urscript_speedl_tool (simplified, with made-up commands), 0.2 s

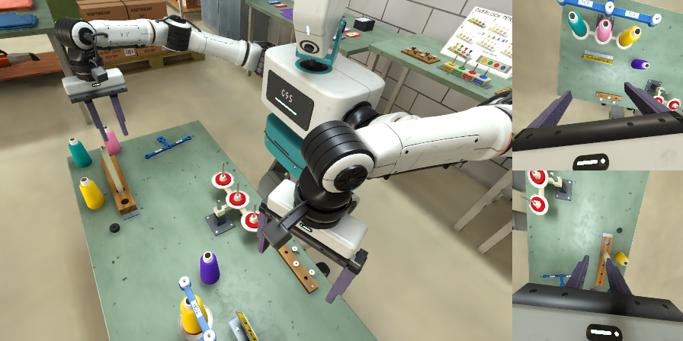R -368 492 625, 5 100 -6, -84 1 -54, 41. L 98 451 222, 0 100 0, -79 0 61, 128. Base. Camera 1499, 4 70 71, 100 -6 0

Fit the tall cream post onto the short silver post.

right: speedl(in_tool([-0.080, 0.142, 0.038, 0.01, -0.16, -0.01]), a=5)
right: rq_move(173)
left: speedl(in_tool([0.000, 0.000, 0.000, 0.00, 0.00, 0.00]), a=5)
left: rq_move(0)
set_base([0.000, 0.000, 0.00])
